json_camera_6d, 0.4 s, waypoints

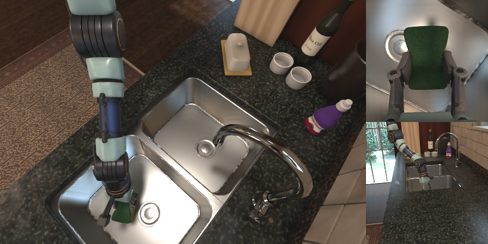R -193 275 660, -8 71 70, -98 -17 6, 46. Base. Camera 836, 2 -43 -90
{"arm": {"position": [-0.193, 0.275, 0.660], "rotation": [-0.161, 0.679, -0.716, -0.984, -0.166, 0.063], "gripper": 0.046}, "base": [0.000, 0.000, 0.000]}

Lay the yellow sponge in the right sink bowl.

{"arm": {"position": [-0.194, 0.285, 0.681], "rotation": [-0.161, 0.679, -0.716, -0.984, -0.166, 0.063], "gripper": 0.045}, "base": [0.000, 0.000, 0.000]}
